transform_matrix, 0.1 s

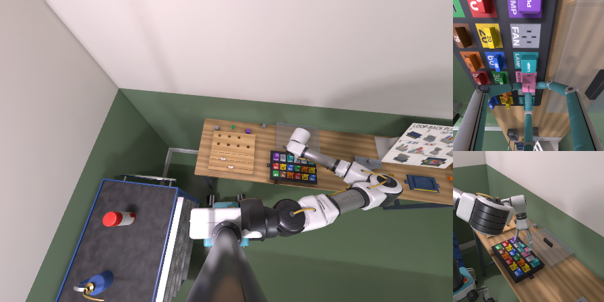R 382 -493 65, -6 -37 -93, 80 -57 18, 21, tips 0 -20 199, 17 12 199, -9 5 196. Base. Camera 32 -11 1104, 36 0 -93, -1 -100 -1
matrix: 0.595 0.802 -0.057 0.382 0.732 -0.570 -0.373 -0.493 -0.332 0.180 -0.926 0.065; gripper: 0.021; thumb: 0.000 -0.020 0.199; index: 0.017 0.012 0.199; middle: -0.009 0.005 0.196
base: 0.000 0.000 0.000

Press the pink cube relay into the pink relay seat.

matrix: 0.595 0.802 -0.057 0.381 0.732 -0.570 -0.374 -0.492 -0.333 0.180 -0.926 0.062; gripper: 0.005; thumb: 0.000 -0.007 0.195; index: 0.004 -0.002 0.193; middle: -0.003 0.001 0.193
